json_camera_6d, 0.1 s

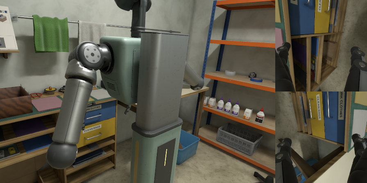R -115 87 1336, -64 54 54, -44 -84 32, 126, tips 0 -76 145, 23 102 129, 0 74 147, -23 103 129. L -362 158 1126, -30 51 81, 46 82 -34, 126, tips 0 76 145, 23 -102 130, 0 -74 147, -23 -102 130. Base. Camera 1286, 6 -96 -29
{"right": {"position": [-0.115, 0.087, 1.336], "rotation": [-0.625, 0.035, -0.780, -0.440, -0.841, 0.315], "gripper": 0.126, "thumb": [0.000, -0.076, 0.145], "index": [0.023, 0.102, 0.129], "middle": [0.000, 0.074, 0.147], "ring": [-0.023, 0.103, 0.129]}, "left": {"position": [-0.362, 0.158, 1.126], "rotation": [0.836, -0.265, 0.480, 0.457, 0.821, -0.342], "gripper": 0.126, "thumb": [0.000, 0.076, 0.145], "index": [0.023, -0.102, 0.130], "middle": [0.000, -0.074, 0.147], "ring": [-0.023, -0.102, 0.130]}, "base": [0.000, 0.000, 0.000]}

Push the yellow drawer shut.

{"done": true}
